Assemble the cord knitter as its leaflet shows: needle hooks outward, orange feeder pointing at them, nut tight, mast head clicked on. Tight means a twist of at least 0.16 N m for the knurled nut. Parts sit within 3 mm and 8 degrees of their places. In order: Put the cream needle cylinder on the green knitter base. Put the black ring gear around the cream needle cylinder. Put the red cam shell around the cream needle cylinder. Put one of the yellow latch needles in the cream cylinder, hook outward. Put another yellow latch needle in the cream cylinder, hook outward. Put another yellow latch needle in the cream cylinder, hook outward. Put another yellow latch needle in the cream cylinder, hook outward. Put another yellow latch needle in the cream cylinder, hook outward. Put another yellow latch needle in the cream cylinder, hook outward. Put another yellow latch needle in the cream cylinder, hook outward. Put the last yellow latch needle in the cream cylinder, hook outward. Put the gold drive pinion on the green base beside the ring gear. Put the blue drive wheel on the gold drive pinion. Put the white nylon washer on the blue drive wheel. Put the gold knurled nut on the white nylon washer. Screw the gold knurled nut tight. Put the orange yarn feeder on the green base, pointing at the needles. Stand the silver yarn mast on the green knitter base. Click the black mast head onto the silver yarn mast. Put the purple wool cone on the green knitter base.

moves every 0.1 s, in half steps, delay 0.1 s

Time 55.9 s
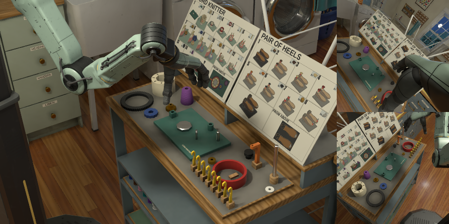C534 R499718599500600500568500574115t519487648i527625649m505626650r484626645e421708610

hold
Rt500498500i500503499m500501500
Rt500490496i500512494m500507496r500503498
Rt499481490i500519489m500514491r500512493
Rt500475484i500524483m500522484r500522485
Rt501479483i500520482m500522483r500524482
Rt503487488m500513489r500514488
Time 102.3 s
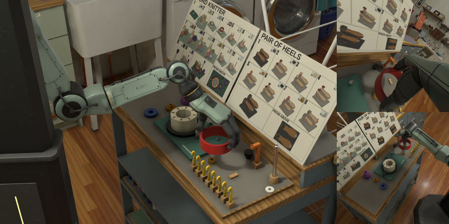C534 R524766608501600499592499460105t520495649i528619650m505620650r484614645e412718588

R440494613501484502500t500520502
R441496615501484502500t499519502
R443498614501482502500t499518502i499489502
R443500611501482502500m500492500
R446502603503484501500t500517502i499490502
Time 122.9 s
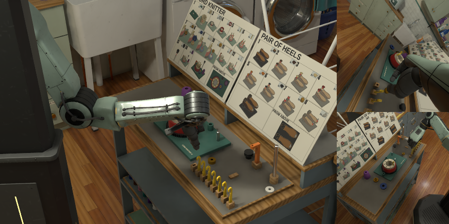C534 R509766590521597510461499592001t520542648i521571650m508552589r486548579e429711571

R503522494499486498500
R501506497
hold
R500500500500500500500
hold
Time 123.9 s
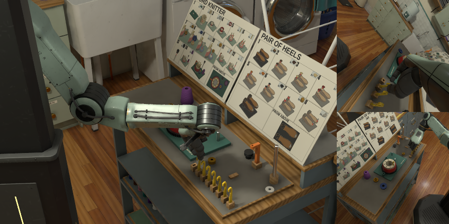C534 R511774588520597513447499585001t520542648i521571650m508552589r486548579e435708571

R503512501
hold
hold
hold
Rt500501500
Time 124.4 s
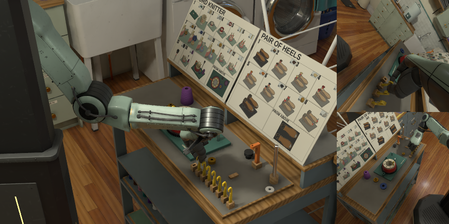C534 R511776588520597513447500585001t520542648i521571650m508552589r486548579e436708571

Rt500504500i500497500
hold
Rt500504500i501496500
Rt500503500i501496500
Rt500503500
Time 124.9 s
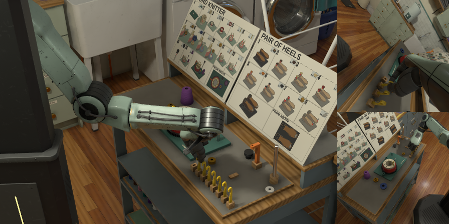C534 R511776588520597513447500585000t520546649i522568650m508552589r486548579e436708571

Rt500501499i500499499
Rt500505498i500495498m500500498r500501499
Rt501509497i501491497m500499496r501500496
Rt501510497i502490497
Rm500500496r500500496
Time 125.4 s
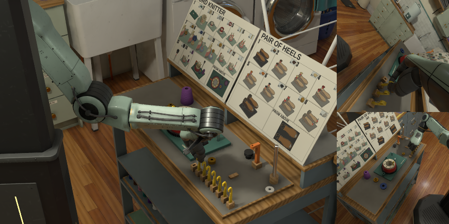C534 R511776588520597513447500585000t520547648i522566650m508552586r487548576e436708571

Rt501510497m500500496r500500497
R500496500m500500496r500500497
R500478500m500500496r500501497
R498458505500504500500
R495444525500518500500m500500496r500501497
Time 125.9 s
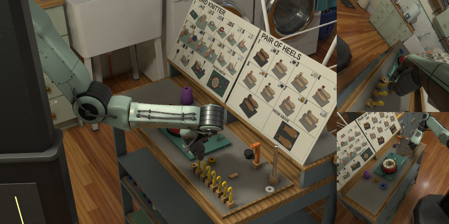C534 R511771589521597513448500585000t520547648i523566650m508552580r487549571e435709571

R489440551501532502500
R482444573503546501500m500501497r500501497
R480450585503554501500
R480460590504558500500
R480470590504560500500t502509497m500501499r500502499
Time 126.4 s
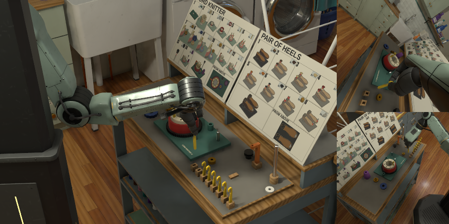C534 R507757608524597504489499599000t519548648i523566650m508553576r487550568e417716578

R480476590504560500500
R482482586504556498500
R483488579505552497500
R483492575505550497500
R485494571504548498500
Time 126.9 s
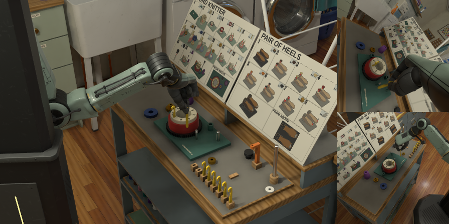C534 R502752630523597494541496591000t520548648i523566650m508554576r487552567e401720582

R486498568503546496500
R486500568503544496500
R486500568503542496500
R486500568503544496500
R486500568503544496500
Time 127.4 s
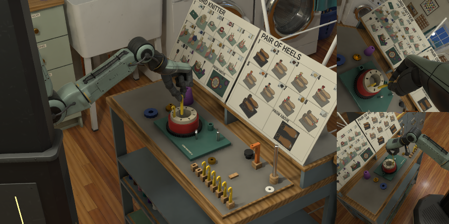C534 R498752648520597486575494566000t520548648i523566650m508554576r487552567e398720586

R488500567503544496500
R489508556502536499500
R493518542502526499500
R494516523502516499500
R497506508t503509497
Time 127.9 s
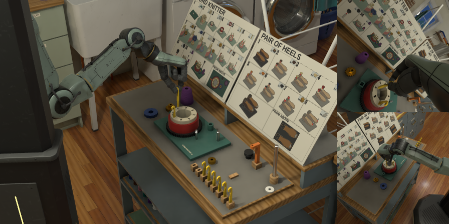C534 R495755661517597482591492541000t520548648i523566650m508554576r487552567e401719594

hold
hold
R498506501
R496510502501500497500
R498510501
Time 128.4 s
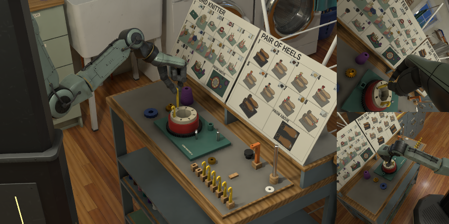C534 R495756661518597482591491540000t520548648i523566650m508554576r487552567e400719594

R500506500
R500504500
R500504500
R500508500
R500508500
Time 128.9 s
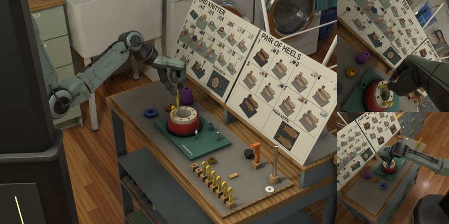C534 R495758661518597482591490540000t520548648i523566650m508554576r487552567e400719594

hold
hold
hold
R500490500
R500482500
R498486501
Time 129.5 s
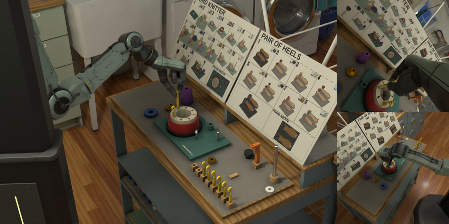C534 R495757661518597482591490540000t520548648i523566650m508554576r487552567e400719594

hold
hold
hold
R502500499498498501500
R500502500499496503500
R500504500
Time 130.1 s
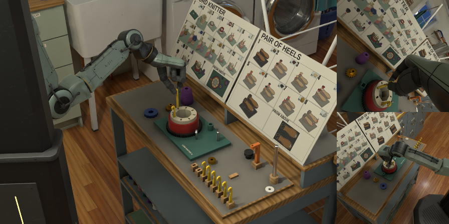C534 R494756661518597482591491541000t520548648i523566650m508554576r487552567e400719594

R500504500
R500504500
R500506500
R500508500
R500508500
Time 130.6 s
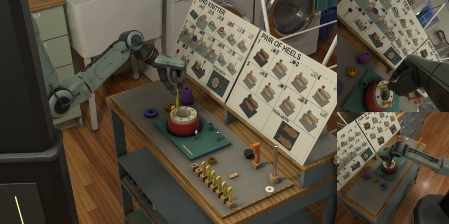C534 R494757661517597482590492542000t520548648i523566650m508554576r487552567e400719594

hold
hold
hold
R500516500
R500532500
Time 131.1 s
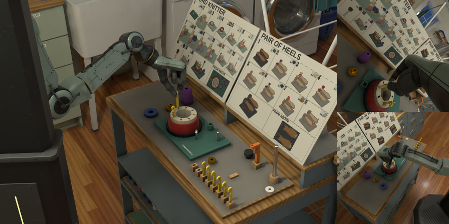C534 R494759661517597482590492542000t520548648i523566650m508554576r487552567e400719594

R500534500
R500526500
R500514500
hold
hold
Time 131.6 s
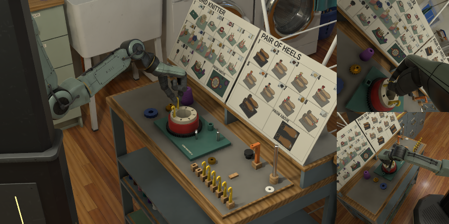C534 R495765661517597482590492542000t520548648i523566650m508554576r487552567e400719593

Rt503507498i501493497
Rt501502499i500497499
Rt500499500i500501500
hold
Rt500499500i500501500
Ri500501500
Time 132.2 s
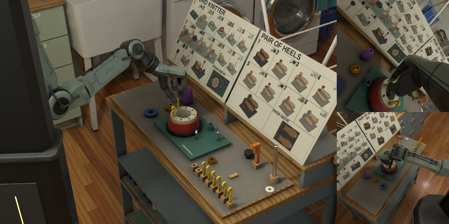C534 R495765661517597482590492542000t520546648i523568650m508554576r487552567e400719593

Rt500498500i500502500
hold
R498496501t500498500m500500502r500499502
R496474505t500498500i499501500r500498506
R494446506t500498500i499501500m500499508
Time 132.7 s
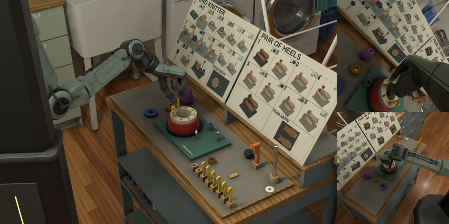C534 R494764661517597482590492542000t520544648i523570650m508554577r487552568e400719593

R497414504t500498500m500499505r500499506
R501394493500504500500m500499508r500499506
R511404460502522504500m500500506r500499506
R521428423506540506500m499500506r500499504
R530456398507554505500
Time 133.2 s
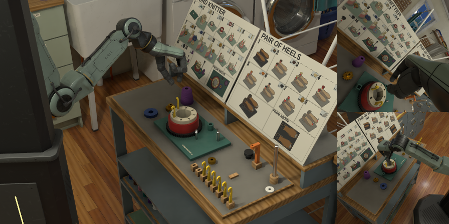C534 R495741656514597483594492532001t520542648i522571650m508552587r487549578e403718596

R531478384507562505500m500500502
R531494379507566505500
R533502378508566503500
R530514378508566503500
R530526380507564501500
